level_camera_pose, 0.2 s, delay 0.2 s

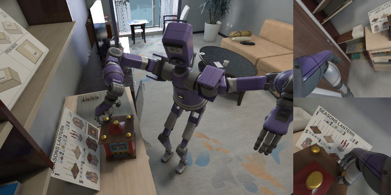R -270 683 627, 5 100 1, -97 5 -24, 31, tips 14 24 124, 24 70 125, 6 70 125, -10 40 66. L 427 525 371, 0 100 0, 66 0 75, 96, tips 15 12 123, 21 -106 124, 4 -106 125, -13 -107 122. Base. Camera 893, -3 63 77, 100 4 0
R432671407505600501403505476031t500500500i500500500m500500500r500500500 L607631343500600500566500575096t500500500i500500500m500500500r500500500 B500500500

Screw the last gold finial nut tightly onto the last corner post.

R433671410503600503440504420031t499499501i499500501m501500500
